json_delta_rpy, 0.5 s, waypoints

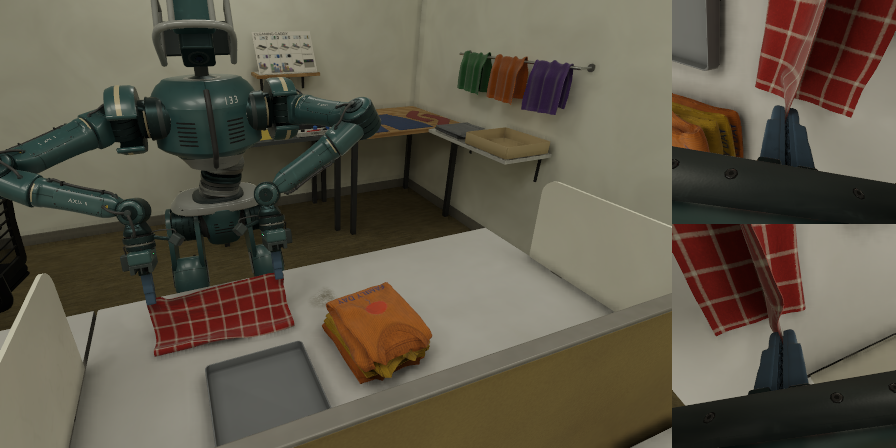R 403 -208 114, 34 0 -94, 94 -1 34, 2. L 407 97 113, 34 -1 -94, -94 2 -34, 2. Base. Camera 1276 -63 706, -83 31 -46, 35 94 0

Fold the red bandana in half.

{"right": {"position": {"x": -29.9, "y": 5.7, "z": -30.0}, "rotation": {"roll": -0.1, "pitch": -6.0, "yaw": -0.3}, "grip": 0.04}, "left": {"position": {"x": -29.9, "y": 5.7, "z": -35.0}, "rotation": {"roll": -0.2, "pitch": -6.0, "yaw": 0.1}, "grip": 0.00}, "base": {"forward": 0.0, "left": 0.1, "turn_left": 0.0}}
